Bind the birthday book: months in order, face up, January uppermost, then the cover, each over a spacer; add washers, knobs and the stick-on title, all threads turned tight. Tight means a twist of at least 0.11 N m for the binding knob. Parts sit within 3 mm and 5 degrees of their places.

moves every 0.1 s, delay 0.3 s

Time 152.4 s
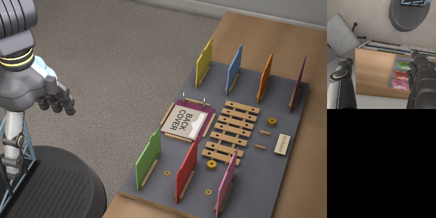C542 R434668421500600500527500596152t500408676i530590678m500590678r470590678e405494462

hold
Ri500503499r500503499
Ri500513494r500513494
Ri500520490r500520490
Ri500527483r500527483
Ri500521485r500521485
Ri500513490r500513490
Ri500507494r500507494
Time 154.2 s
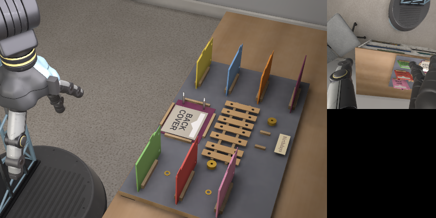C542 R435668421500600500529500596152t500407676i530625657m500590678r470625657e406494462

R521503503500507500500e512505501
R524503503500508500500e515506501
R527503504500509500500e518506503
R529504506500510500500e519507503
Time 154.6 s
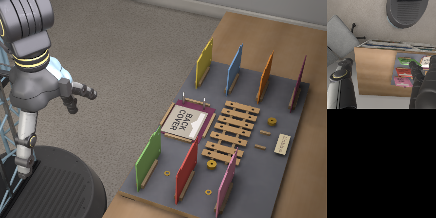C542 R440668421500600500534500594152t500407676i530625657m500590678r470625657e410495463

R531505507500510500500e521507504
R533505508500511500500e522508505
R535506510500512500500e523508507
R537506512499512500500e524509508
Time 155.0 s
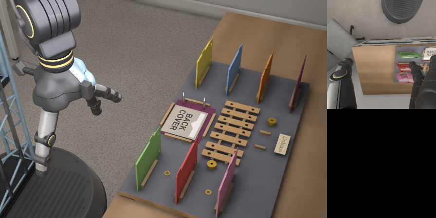C542 R452670423500600500547500588152t500407676i530625657m500590678r470625657e417498464

R539506514499513500500e526509509
R541506515500513500500e527509510
R542506517500514500500e527510512
R542507520500514500500e527510513
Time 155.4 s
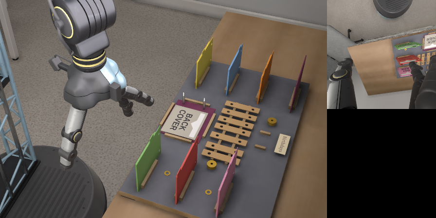C542 R464672427500600500559500581152t500407676i530625657m500590678r470625657e427501467

R543507522500515499500e528510515
R543506524500515499500e528510517
R544507526500515500500e528511518
R544507529500515500500e528511519
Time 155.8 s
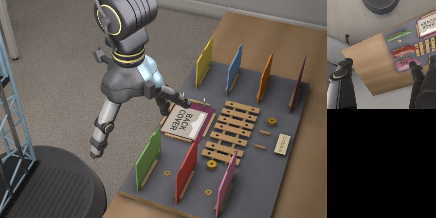C542 R482675434499600500575501566152t500407676i530625657m500590678r470625657e438506471

R544507531499515500500e527511520
R542508533499515499500
R541508534500515499500
R540507535500515499500e525512524
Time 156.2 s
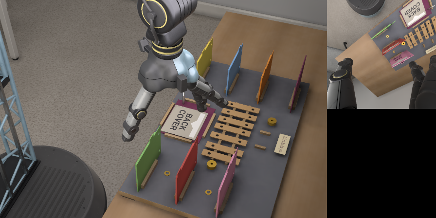C542 R500678445499600500588500548152t500407676i530625657m500590678r470625657e450510479

R539508537500515500500e524512524
R537507538500515500500e523512525
R535507540500514500500e522511526
R534507540499514499500e520511526
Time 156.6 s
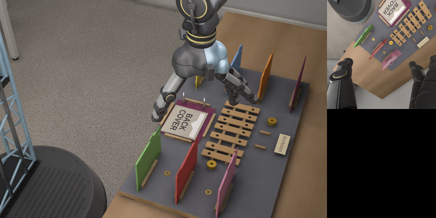C542 R517681459500600500596500528152t500407676i530625657m500590678r470625657e461515488

R532507540499513499500e519511527
R529507540500513499500e518511527
R527506540500512499500e516510526
R525506540500512500500e515510525
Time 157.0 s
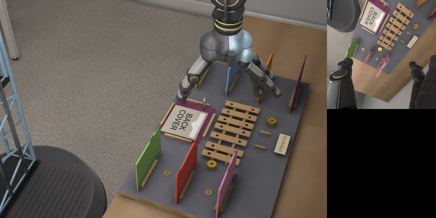C542 R531684475499600500600501507152t500407676i530625657m500590678r470625657e470520499

R523506539500512500500e514511525
R521506537500511499500e512509524
R519505535500510499500e510508523
R516505533500509500500e509508521
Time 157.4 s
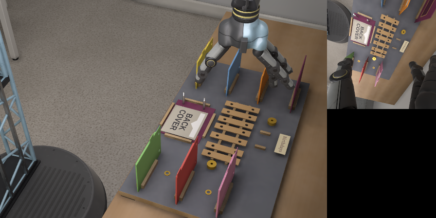C542 R542687491499600500599500489152t500407676i530625657m500590678r470625657e476524510

R515504531500508500500
R513504528500508499500
R511503526500507499500
R509503523500506500500e505506512
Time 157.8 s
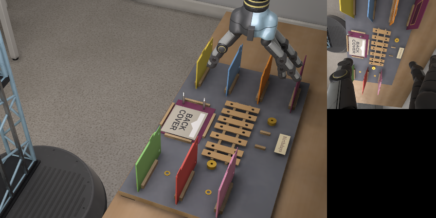C542 R549689504500600500597500475152t500407676i530625657m500590678r470625657e481528520

R507503519500505500500e504505509
R506503515500504500500
R504501513500503499500
R503500510500502499500
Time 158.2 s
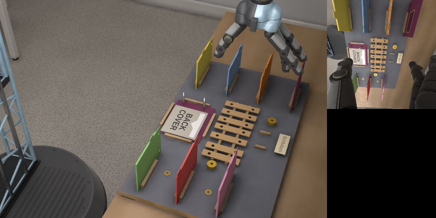C542 R554691517500600500593500464152t500407676i530625657m500590678r470625657e484530527

R502500506501501500500
R501500502501501500500
hold
hold
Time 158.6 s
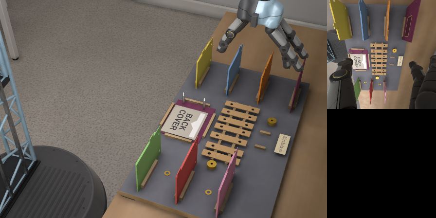C542 R556692522500600500592500460152t500407676i530625657m500590678r470625657e484531531

R500500500
hold
hold
R499509500t500501500
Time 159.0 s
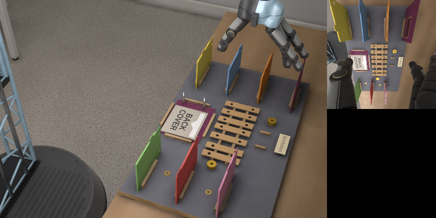C542 R557692523500600500591500459152t500407676i530625657m500590678r470625657e485532531

R498521500t500504500m500496500
R497536501499500500500t500507500m500493500
R496545501t500509500m500490500
R495552502t500510500m500490500
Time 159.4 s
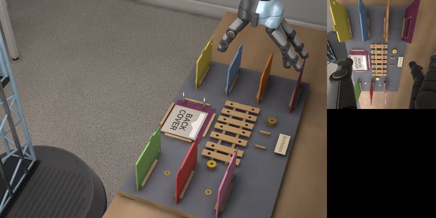C542 R557693523500600500591500459152t500408676i530625657m500590678r470625657e485532531

R496555501t500509499m500490499
R496554500t500508499m500490499
R497547500t500506500m500490500
R498536500t500506500m500490500
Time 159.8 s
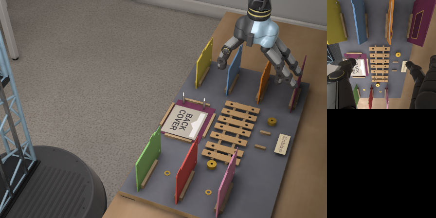C542 R555707523500600500591500459141t500416676i530625657m500580679r470625657e490545531

R499525500t500507500m500489500
R500513500t500508500m500489500
Rt500508499m500495500
Rt500508499m500495500
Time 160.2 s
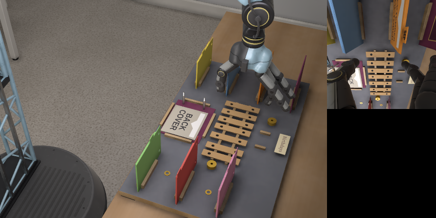C542 R554729523500600500591500459116t500426676i530625657m500566678r470625657e494561531

Rt500509500m500495500
Rt500509500m500496500
Rt500499500i500499501m500497500r500499501
Rt500499500i500494505m500494500r500494505
